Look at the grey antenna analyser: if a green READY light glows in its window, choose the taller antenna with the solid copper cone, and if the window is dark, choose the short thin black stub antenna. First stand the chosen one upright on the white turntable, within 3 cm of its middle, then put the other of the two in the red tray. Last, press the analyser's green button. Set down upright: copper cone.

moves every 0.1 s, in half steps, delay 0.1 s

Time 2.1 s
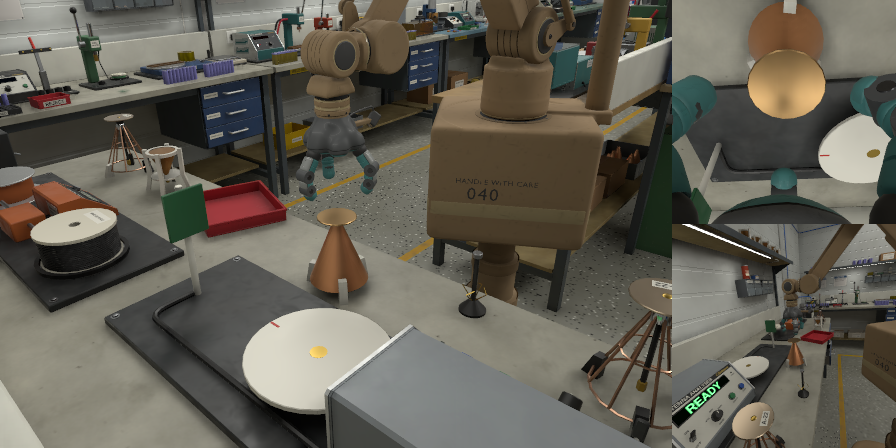C526 R501584464500600500520500402093t500443619i549528619m451528619e562465516

R501502502
R501498502500500500500
hold
R500518500
R501546502
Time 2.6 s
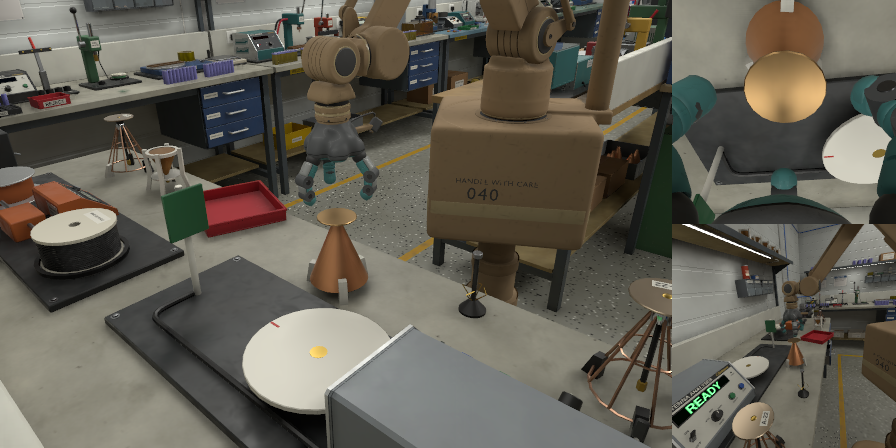C526 R501585464500600500518500402093t500443619i549528619m451528619e561466515

R500566500
R500570500t500501500i499500500m501500500
R502564499t500505500i496498500m504498500
R502550499t500508500i493496500m507496500
R500530500t500510500i491495500m509495500
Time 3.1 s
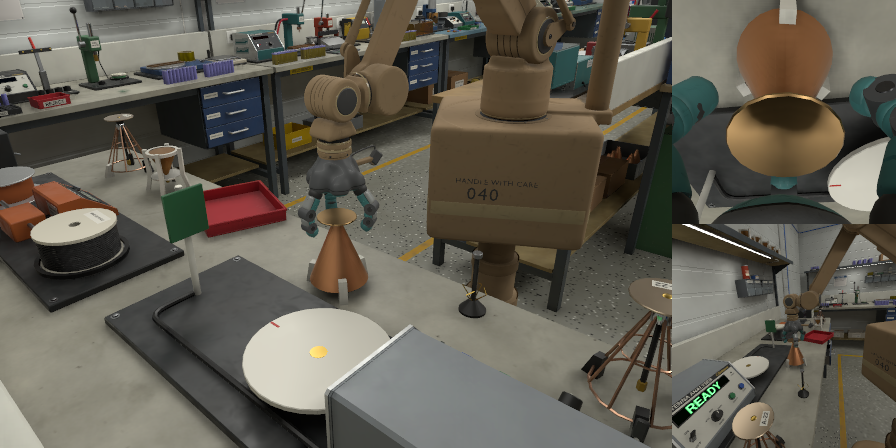C526 R501603464500600500518500402086t500447619i547527619m453527619e553477508

R501512502t500511500i490494500m510494500
R501502502t500512500i490494500m510494500
Rt500512500i490494500m510494500
Rt500511500i490494500m510494500
Rt500511500i490494500m510494500
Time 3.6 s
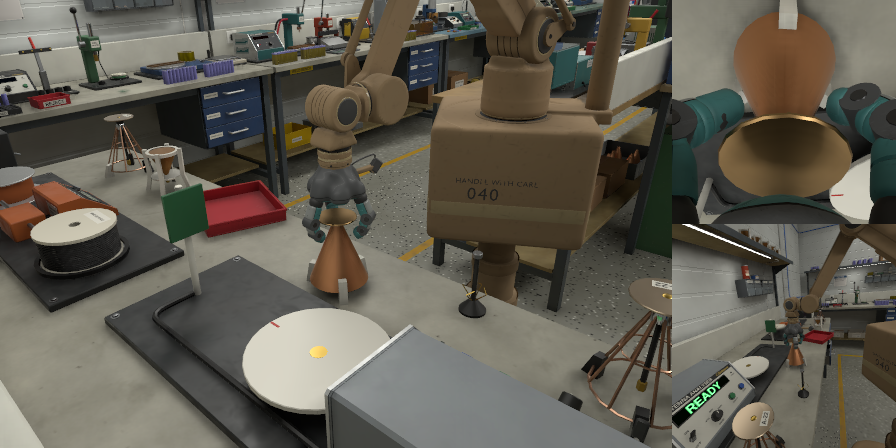C526 R501605464500600500518500402055t500464619i533519620m467519620e552478507

Rt500511500i490494500m510494500
Rt500505500i495497500m505497500
Rt500503498i495497497m505497497
Rt500505496i492495494m509495494
Rt500508495i489494493m511493493
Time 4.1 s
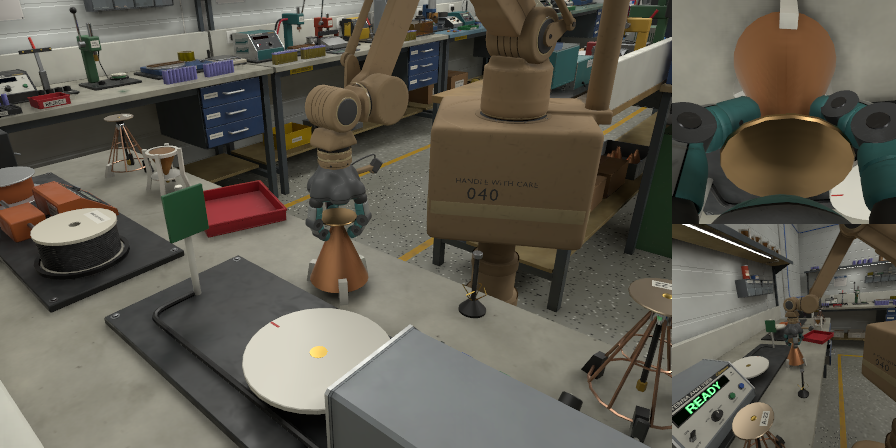C526 R501605464500600500518500402035t500473618i524514618m475514618e552478507

R500484500t500506497m509495495
R499460498502498499500t500505498i493496497
R499434485502496499500t500505498
R499416467500492500500
R494418440498490501500
